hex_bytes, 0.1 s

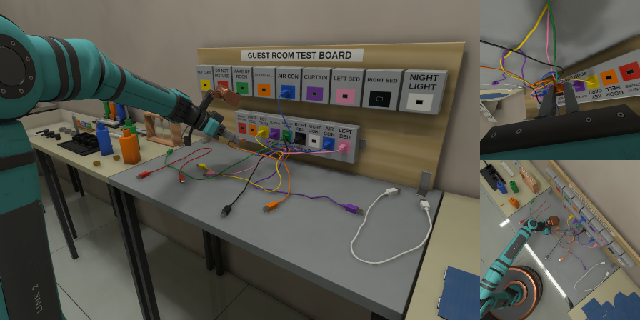R -30 317 918, 76 59 26, -32 1 95, 16. Camera 446, -2 39 92, 100 5 0

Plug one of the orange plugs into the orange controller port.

7E289C84D7497EF776FFF
